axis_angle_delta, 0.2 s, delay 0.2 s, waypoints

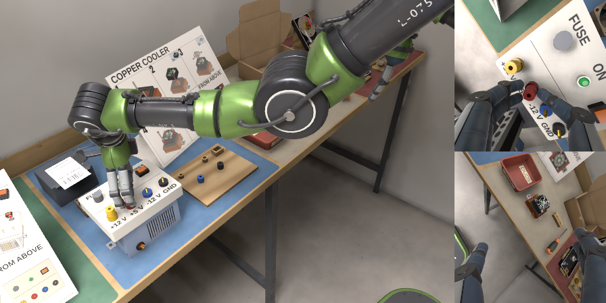R 491 -79 217, 57 14 -81, 80 -30 51, 126, tips 0 -75 146, 12 74 147, -12 74 147. L 538 614 143, -21 11 -97, 85 -46 -23, 20, tips 0 19 145, 12 -18 146, -12 -18 146. Base. Camera -64 722 703, 66 -41 -63, -57 -82 -7

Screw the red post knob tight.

right position: 0.0 0.0 0.0; rotation: -0.58 0.47 -0.67 0.1; index: 0.0 0.0 0.0; middle: 0.0 0.0 0.0
left position: 0.1 0.1 0.1; rotation: 0.00 -0.01 1.00 56.0; gripper: 2.1; thumb: 0.0 0.0 0.0; index: 0.0 0.0 0.0; middle: 0.0 0.0 0.0
base: 0.0 0.0 0.0
